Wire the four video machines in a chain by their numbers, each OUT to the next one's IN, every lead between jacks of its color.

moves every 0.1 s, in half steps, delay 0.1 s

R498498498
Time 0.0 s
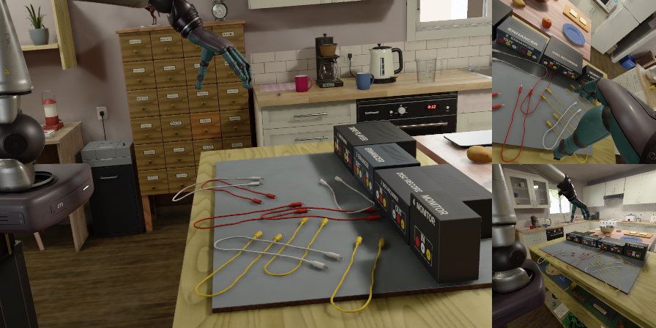C516 R486540574500600500598500483096t515488623i521606624m504606625r487607622l472604602e376472547

B504501506
B515502521
B529505540
B540507554
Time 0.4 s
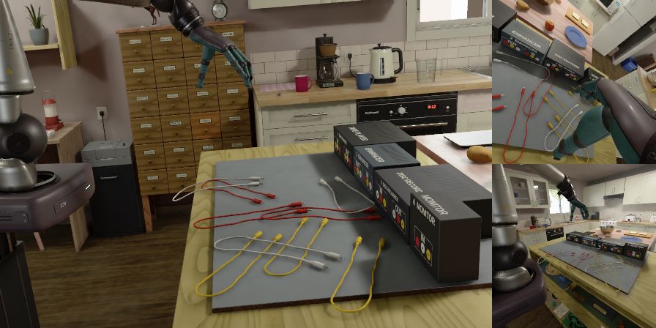C516 R489540581500600500599500488096t515488623i521606624m504606625r487607622l472604602e382472548

B545508560
B542507558
B533506547
B520504529
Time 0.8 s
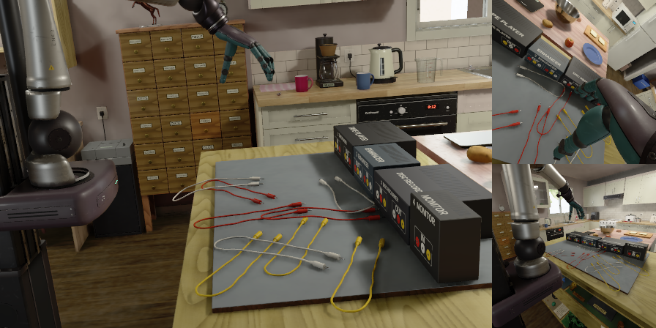C516 R502541602499600500600501504096t515488623i521606624m504606625r487607622l472604602e399472553

hold
hold
R496498494
hold
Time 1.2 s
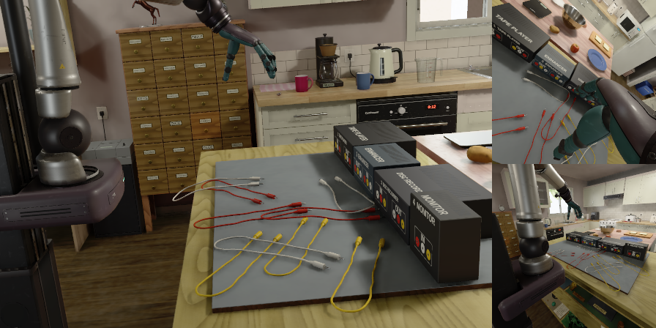C516 R500540605500600500600500506096t515488623i521606624m504606625r487607622l472604602e400472553

hold
hold
hold
hold
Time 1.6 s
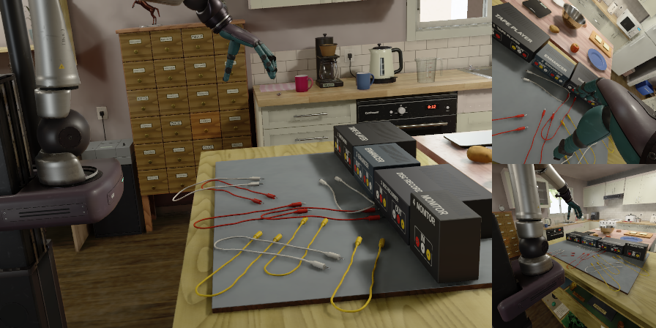C516 R501540605500600500600500506096t515488623i521606624m504606625r487607622l472604602e400472554

hold
R498506498e500508500
R498522498e500524500
R498542498e500540500
R498558496e502550502
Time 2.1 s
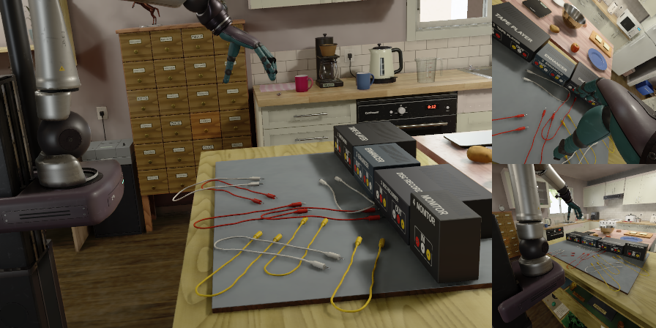C516 R501544605500600500600500506096t515488623i521606624m504606625r487607622l472604602e400475554

R498562496e502552502
R498558496e502552500
R500554498e502552500
R500550496e500552500
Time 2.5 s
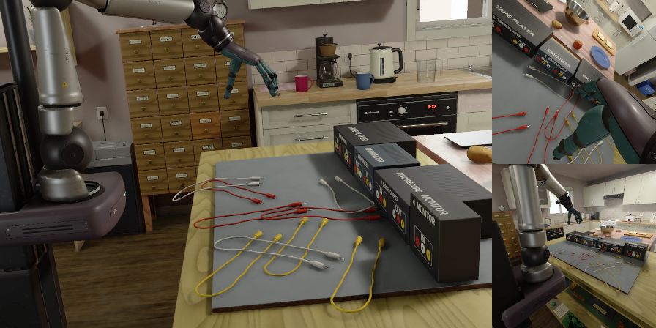C516 R501554605500600500600500506096t515488623i521606624m504606625r487607622l472604602e401483554

R498544498e498552500
R498530496e496546498
hold
hold
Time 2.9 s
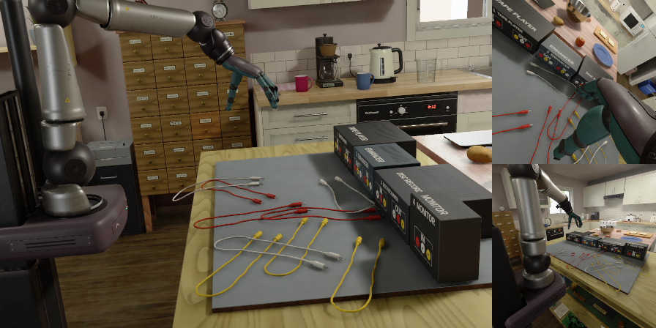C516 R501560605500600500600500506096t515488623i521606624m504606625r487607622l472604602e400491554

R498498498
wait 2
Rm500499500
Ri498500500m500485500r500492501l500499501
Ri496500500m500453485r500462496l502480507
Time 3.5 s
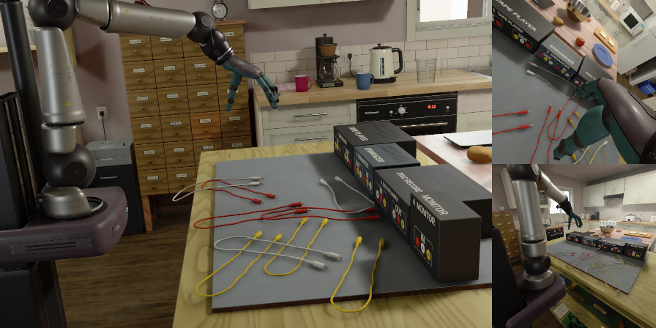C516 R501560605500600500600500506096t515488623i521606624m504605625r487606622l472604602e400491554

Ri495500500m501445465r502437471l505448498
Rm502459453r502447450l507438471
Ri498500500m502483465r502474452l505459452
Rr501496473l502487464
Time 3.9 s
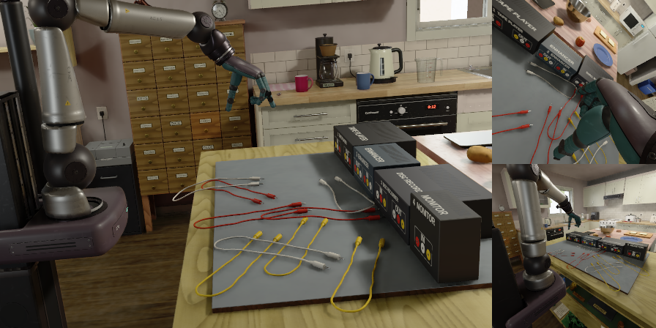C516 R501560605500600500600500506072t515488623i516604624m505546584r489541583l478542588e400491554

Rm501499495l500500483
Rr500501497
R502502494t500511501i500489501r500500499l501501497
R507506485502502500500
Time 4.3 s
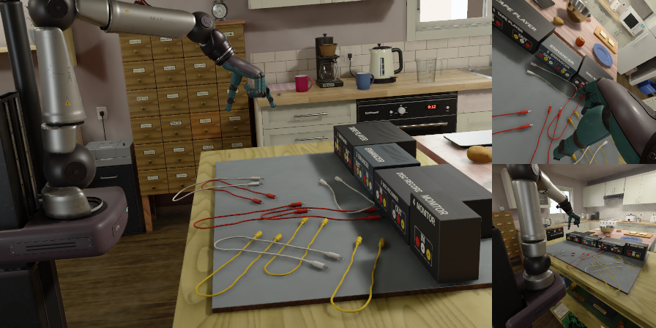C516 R501560605500600500600500506071t515488623i515605624m507544575r490540567l478538561e400491554

R516516473504504500500t500513501i500487500
R529524460506506500500t500510497i499487489l500500499
R542536445508508499500t500511490i500486484
R553546430510510499500t501513483i501489485
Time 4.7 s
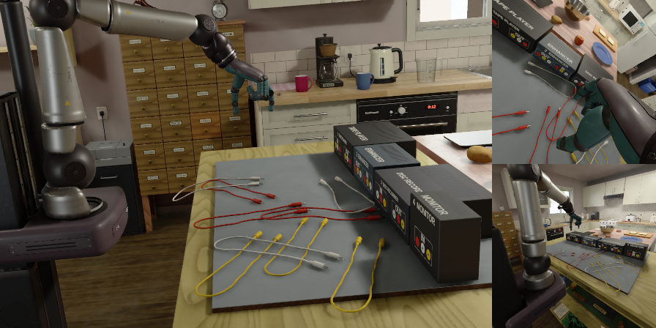C516 R505563601500600502600500504044t515505623i515584619m507544575r490540566l479539560e402491554

R562556417512512499500i502490492
R567560410514512499500t501511491i502490497
R569562408514512499500t501510497i501494499
R569562406514512499500t500510499i500495500
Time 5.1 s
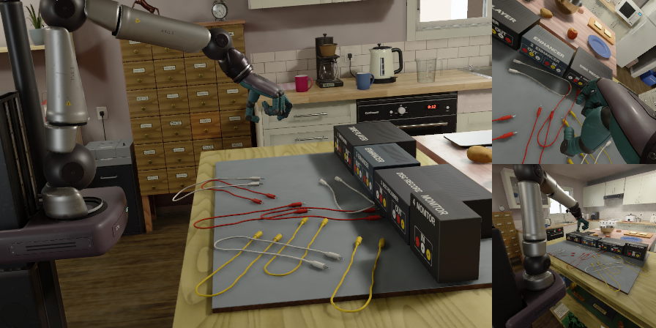C516 R515572589500600509600500497023t517519607i517571607m507544575r490540566l479539559e409492556

R569562406514514499500t500504500i499500500
R569562406514514497500t500501499i501495498m500500498r500500498l500500499
R569562408514514497500t500498500i500497500m500500499r500500499l501500500
R569562408514514497500t500502500r500500501l500500501
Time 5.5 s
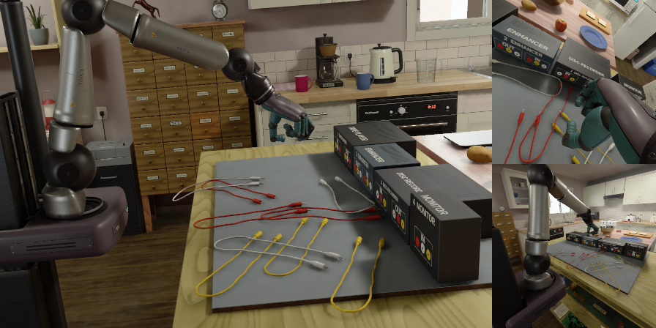C516 R528583574501599517599501490015t517525606i518567606m507544574r490540565l479539559e422495555

R569562408514514497500t500502499i500498500r500500501l500500501
R569562406514512495500t501512496i502490496m500500498r500501498l500500498
R567562408514512495500t500502499i500497499m500500501r500500499l500500499
R567562408514514495500t501507498i501494498m500500498r500500498l500500498
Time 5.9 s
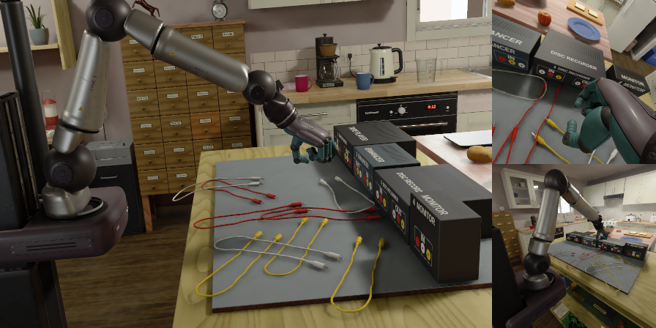C516 R540594560504597524598500483005t517531604i519560605m507544573r490540565l479539559e436501547

R567562408516514497500t500496502i499506503m500500502r500500501l500500501
R569562408514514495500
R569562408514514495500
R569562410514514495500r500500501
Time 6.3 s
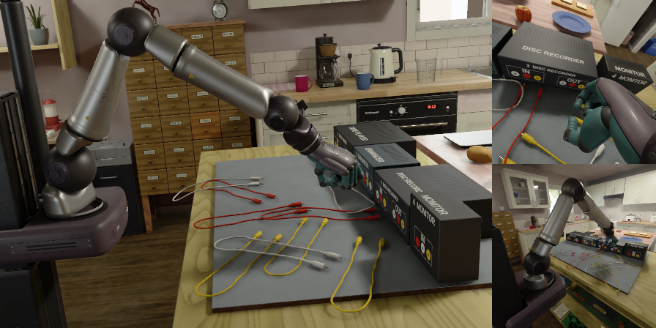C516 R553604545508595532597501475010t517529606i518564608m507544574r490540565l478539559e448510536

R563558415514512495500
R556552425512510495500
R543540438508508495500
R533530455506508496500
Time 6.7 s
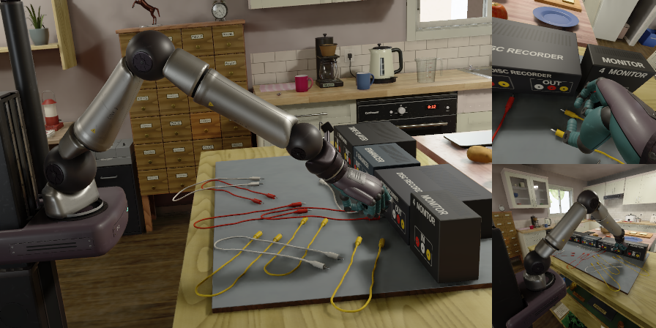C516 R564614532512592538595501469011t517528606i518565608m507544575r490540566l478539559e457521525

R520518472
R509510487
hold
hold
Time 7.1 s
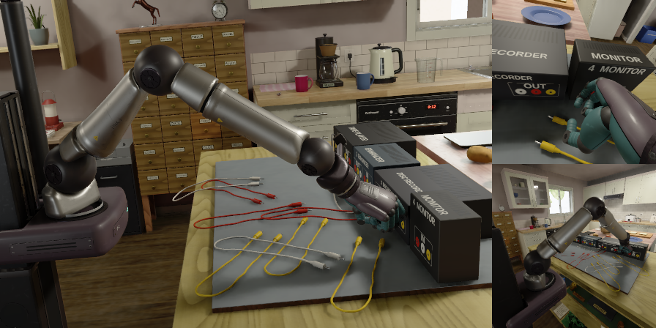C516 R568617527514591539594500466011t517528606i518565608m507544575r490540566l478539559e459525522

hold
R498498500
hold
R496496500
hold
R496496500
hold
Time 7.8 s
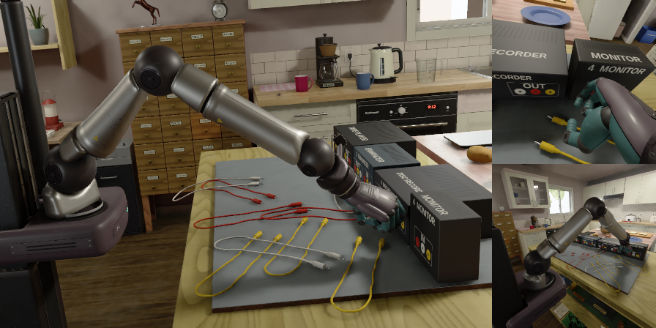C516 R568617527514591539594500466011t517528606i518565608m507544575r490540566l478539559e459525522

hold
R498508504
R501520508502498500500
R503538514
R505552516
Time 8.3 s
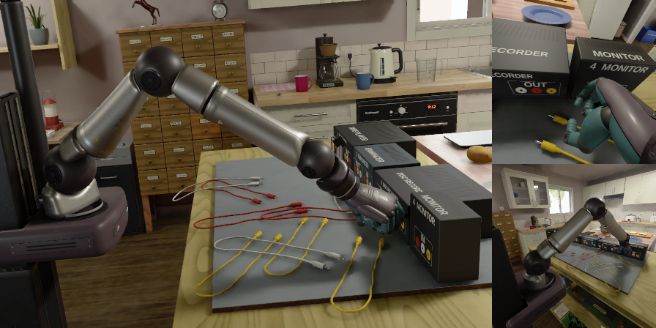C516 R568620528514591540594500467011t517528606i518565608m507544575r490540566l478539559e460526522

R505556518500498500500
R505552518
R503538514
R501526508
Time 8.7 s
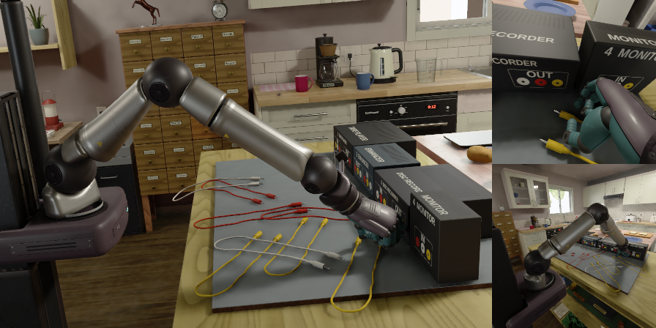C516 R569629531513591540595500468011t517528606i518565608m507544575r490540566l478539559e463532521

R500512504
hold
hold
hold
R496500500
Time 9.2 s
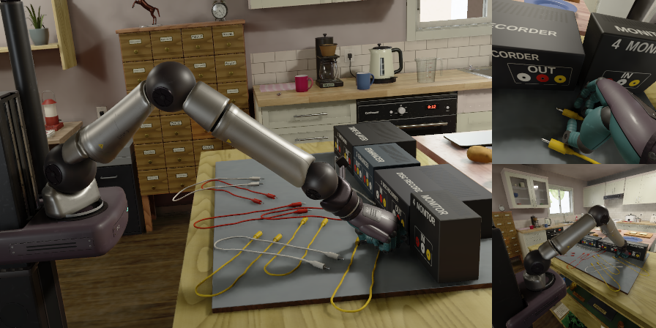C516 R569631531514591540595500468011t517528606i518565608m507544575r490540566l478539559e464533520

R496502500
R498504500
R498506500
R498506500
R498506500
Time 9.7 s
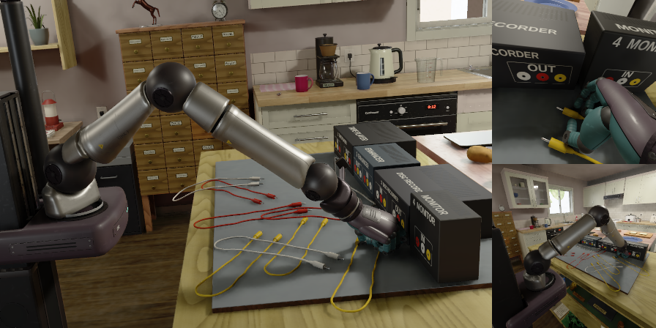C516 R569632531514591540595500468011t517528606i518565608m507544575r490540566l478539559e464533520

R498506500
R498508500
R498498500
Rt500500501
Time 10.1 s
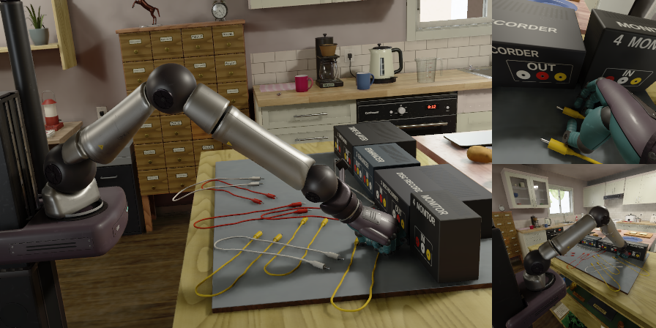C516 R569632531514591540595500468011t518528606i518565608m507544575r490540566l478539559e464534520

hold
Ri499501500
hold
hold
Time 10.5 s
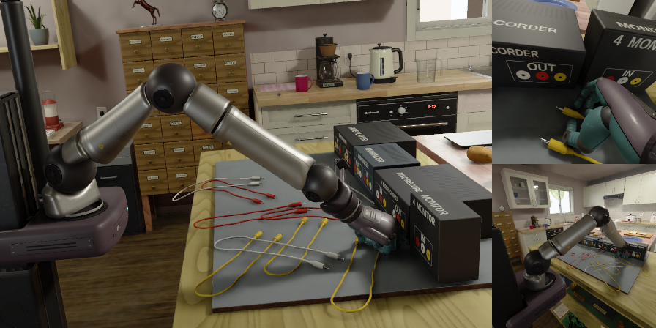C516 R569632531514591540595500468011t518528607i517566608m507544575r490540566l478539559e464534520

R498500500t500505500i501495500
R498502498
Ri501495500
Ri500495500
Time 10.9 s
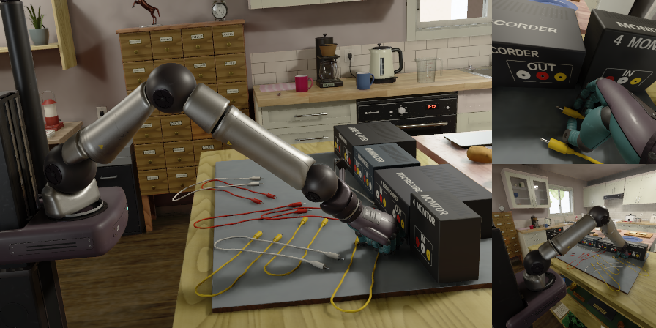C516 R569632531513591540595500468006t518532607i518562608m507544575r490540566l478539559e464534520

Ri500495500
Rt499502500i500495500
Rt499503500i500495500
Rt500502499i501498499
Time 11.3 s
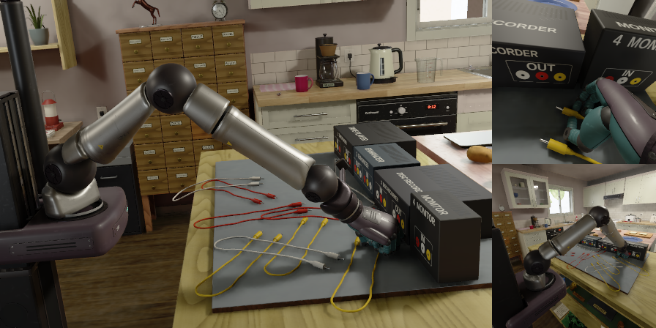C516 R569632531514591540595500468002t518533607i518557608m507544575r490540566l478539559e464534520

Rt500508495i501493495m500500497r500500498l501500498
Rt501513492i503488491r500500497
Rt501514492i503487491m500500497l501501497
Rt501514493i503486492m500500497r500500497
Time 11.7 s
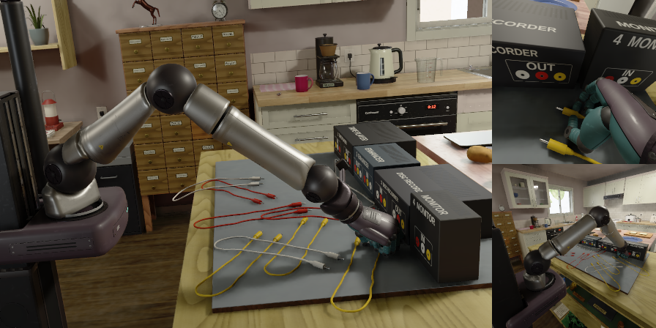C516 R569632531514591540595500468000t518535605i519556607m507544572r490540564l479539558e464534520

R496496500m500500497r500500497l501500498
R496488500m500500497r500500497l500500498
R498474498502502500500m500500497r500500497l500500498
R498452494502506500500t501510495i502490494m500500497l500500498
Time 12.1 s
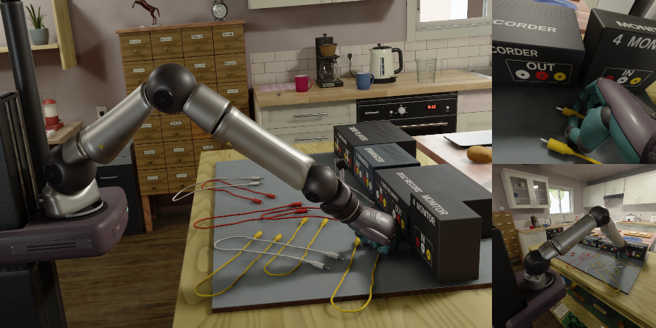C516 R569632531513591540595500468000t518535606i519556607m507544568r490540561l479540555e464533520

R497442486500516500500t500505498i501494497m500500497r500501497l500501498
R494442476500526502500m500500497l500501498
R493454468500536504500m500500497l500501498
R493468458500542504500t501506497m500501498r500501499
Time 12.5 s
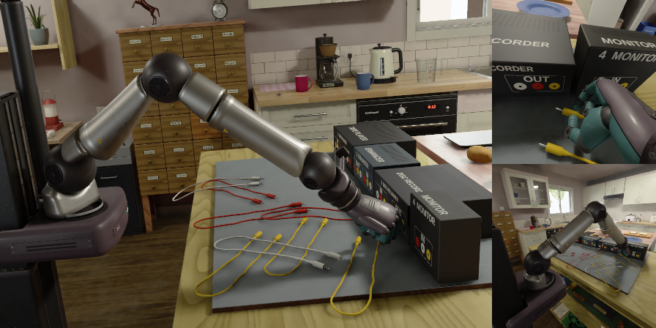C516 R569623528517590539591501458000t518535606i519556608m507544565r490541558l478541552e462526527

R493478456500546504500
R492486454500548504500r499501499l500501499
R490492455500548504500t501507497i501493496r499501499
R492494454500548504500t501508496i502491495
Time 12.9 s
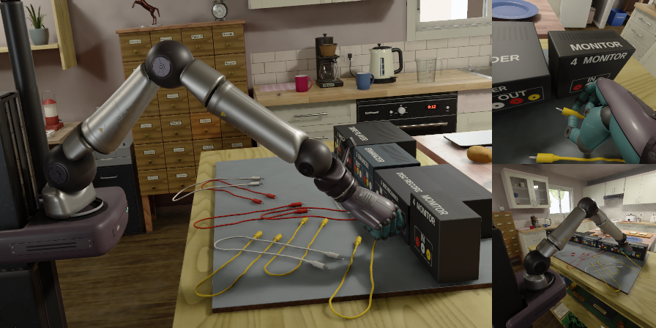C516 R568620521524591534577504436001t518535606i519556608m507545563r490542556l478542551e463523542

R492494454500548504500t501510495i502490494r500501499
R493494456500548504500t501506497i501494497m500500499
R493496456500548504500
R493496456502548502500t501508496i501492496
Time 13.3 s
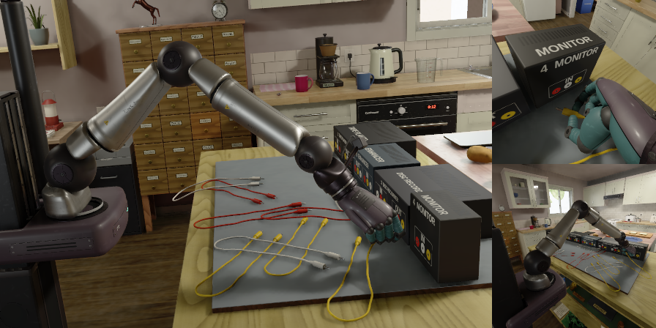C516 R568619513531591527556506418001t518535606i519556608m507545563r490543556l478542551e466527556

R494496454502548502500t501506497i501494496
R494498454502548502500
R499500456502546504500
R501506458502546504500i501494497
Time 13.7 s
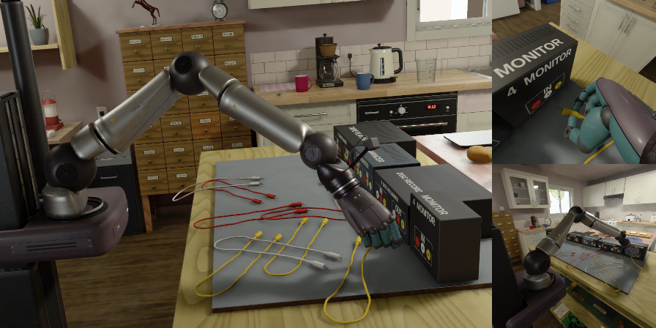C516 R568619505536591519532508405001t518534606i519556607m507545562r490543556l478542551e470535566

R509512463502540502500
R518524471502532502500
R523528480500522500500
R521528488
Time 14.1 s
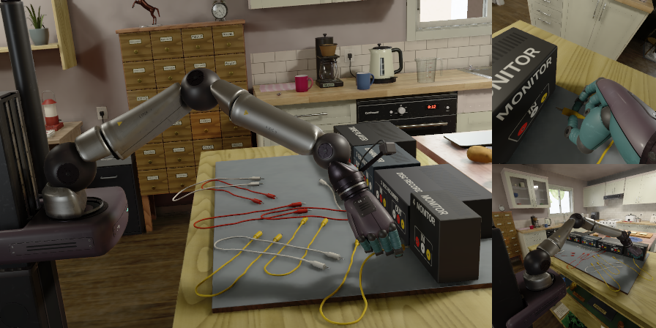C516 R570621499538592513510509401001t518534606i519556608m507545562r490543556l478542551e475546567

R516520495
hold
hold
hold
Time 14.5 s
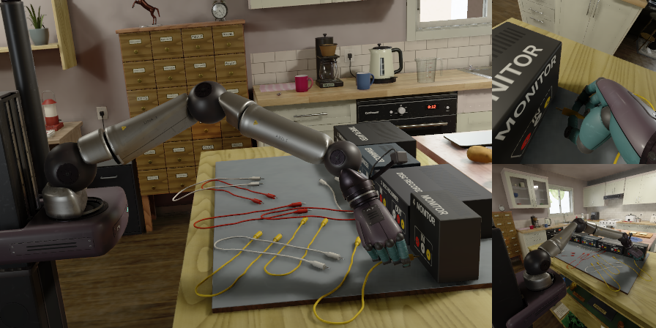C516 R573625498538592511506509401001t518534606i519556608m507545562r490543556l478542551e477550567

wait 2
R502496500500504498500
R506494500500506498500
R508494499500506498500
R508496499500506498500
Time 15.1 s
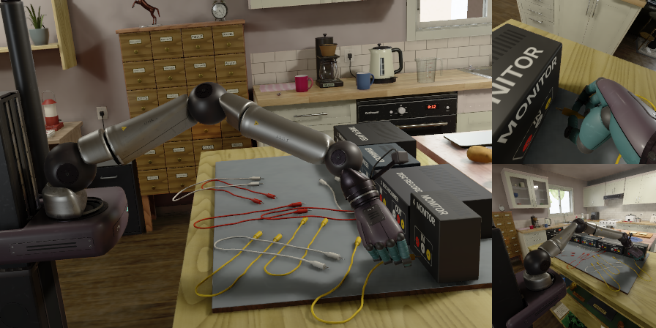C516 R574624498539591510504509400001t518534606i519556608m507545562r490543556l478542551e477551567

R510496497
R510498499
R510498499
R512498501
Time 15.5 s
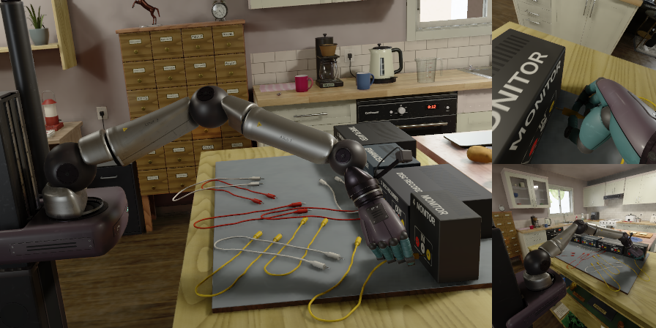C516 R576624498540591509502509400001t518534606i519556608m507545562r490543556l478542551e478553566

R512498501
R512498501
R508498499
hold
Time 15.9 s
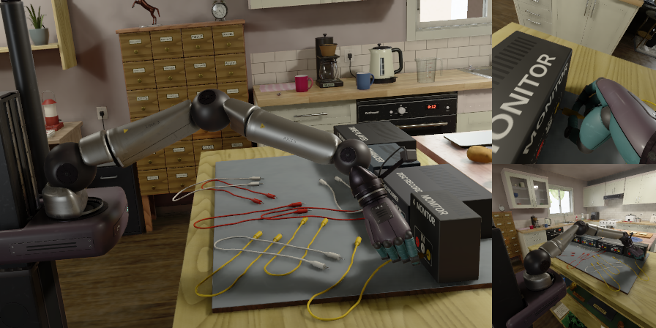C516 R578624499540591509502509400001t518534606i519556608m507545562r490543556l478542551e479555565

hold
Rt501507497i501492496
Rt502509496i502491495m500500501
Rt502511495i502489494
R500498500t503516491i504485490
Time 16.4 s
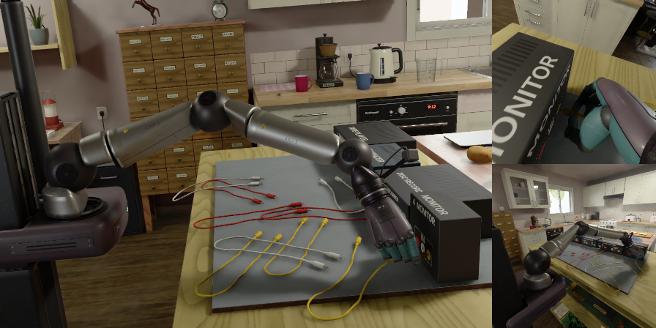C516 R578624499540591509502509400001t518535606i519555608m507545563r490543556l478542551e479555564

R504498502t503520488i504481486
R506496504i504480485
R508496503t503522487i505480485
R512496503
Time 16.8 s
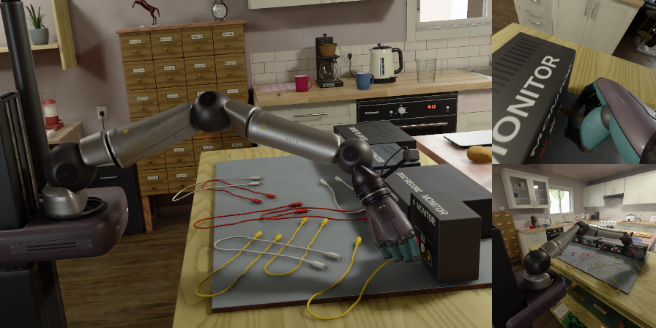C516 R579624499540591509502509400000t518535606i519555608m507545563r490543556l478542551e479555564

R514496503
R514496503
R512494505
R508494505
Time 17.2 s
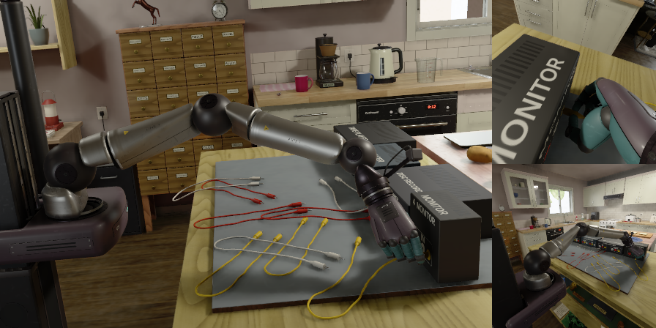C516 R580624499540591509502509400000t517536606i519556608m507545563r490543556l478542551e480557563

R507494508
R507496508
R507500508
R506500506
R506498504
R506496504
hold
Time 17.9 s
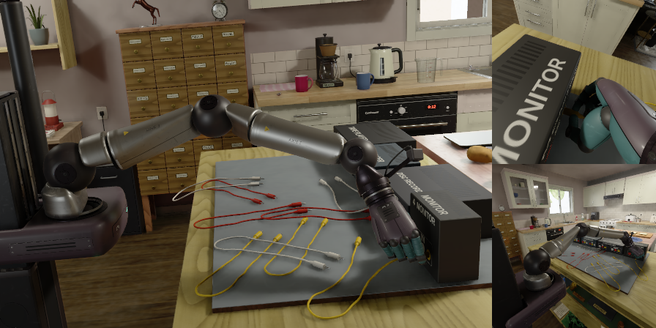C516 R580624499540591509502509400000t517536606i519556608m507545563r490543556l478542551e480557563

hold
R502498502
R498498500t504516491i504483489
Rt501506498i501494497
R496498500t500499500i500501500
Rt500497501i500503500
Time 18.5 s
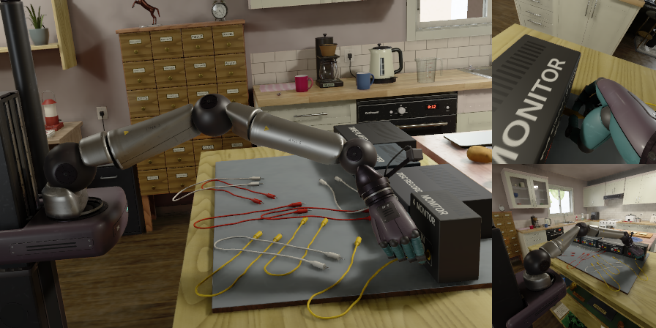C516 R580624499540591509502509400001t517535607i518557609m507545563r490543556l478542551e480556563

Rt500495501i500505500
R498500500
Rt500499499
Ri499502500m500499505r500498504l500498504
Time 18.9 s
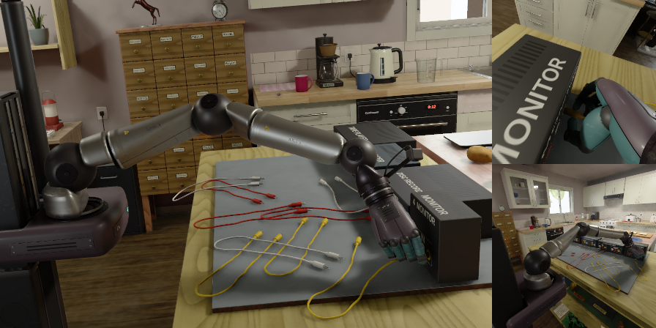C516 R580624499540591509503509400007t517531607i518561609m507545563r490543556l478542551e480556563

R496496498i499501499m500498507r500499503l500499503
R492488499m500498507r500498507l501498506
R486478499500502500500t500497500i500503499m499500506r500499504l501500503
R470468500l500500503
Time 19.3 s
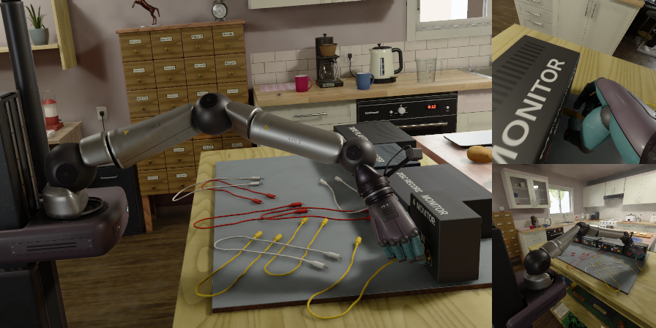C516 R580623499540591509502509400007t517531606i518563608m507543571r490540562l478540556e479555564

R454462502500498500500m500501503r500500502l500500502
R447466510500484500500r500500502
R448476522498470500500m500500501r500500502
R457488534498460500500r500500502l501500501
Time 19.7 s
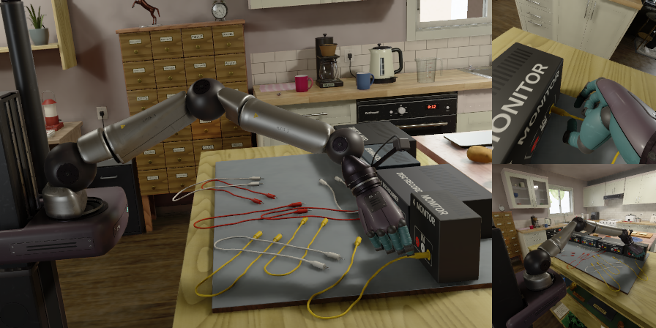C516 R572617500540591511509509401011t517529606i518565607m506544574r490540564l478540558e475544568

R463494539498456498500
R469496541498454498500
R473498540498454498500l500499501
R475498542498452498500
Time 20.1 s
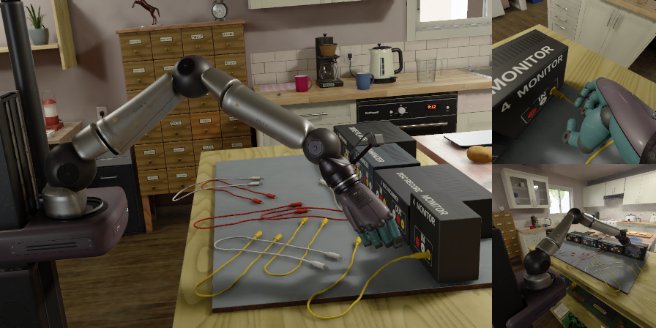C516 R566617507536591520534507406011t517529606i518565607m506543574r490540566l479540559e468531565

R477498542498452498500
R477498542498452496500
R479498540498454496500
R479498540498454496500
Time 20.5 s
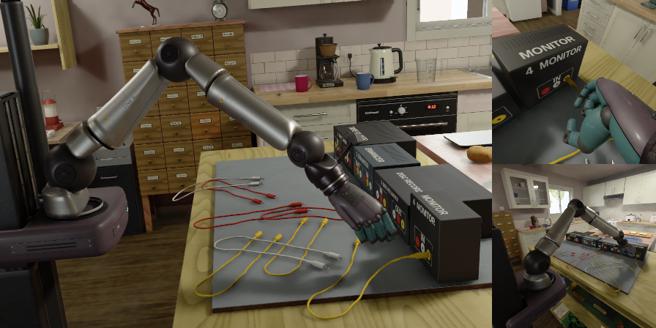C516 R563617514531591528558505419011t517529606i518565607m506543574r490540566l479539560e462521553

R481498542498452498500
R481498542498452496500
R481498542500452496500
R479498542500454496500
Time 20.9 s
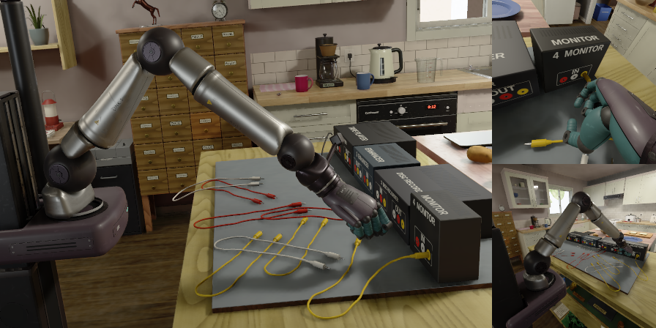C516 R559617522524591534578503438011t517529606i518565607m506543574r490540566l479539560e456516537

R479496542500454496500
R483496537500458496500
R485498533500464496500
R488498525500472498500
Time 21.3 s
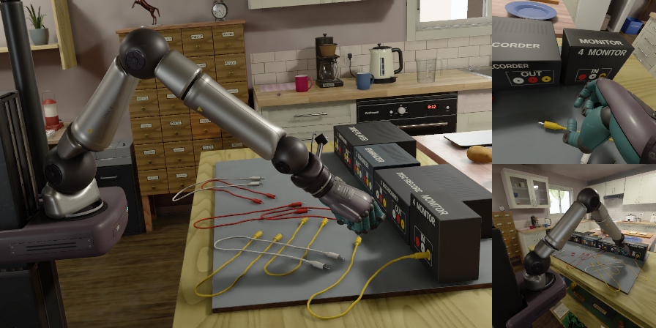C516 R556617528517591538591501459011t517529606i518565607m506543574r490540566l479539560e451517523

R491496519502480498500
hold
R496498504
R496500502500498500500
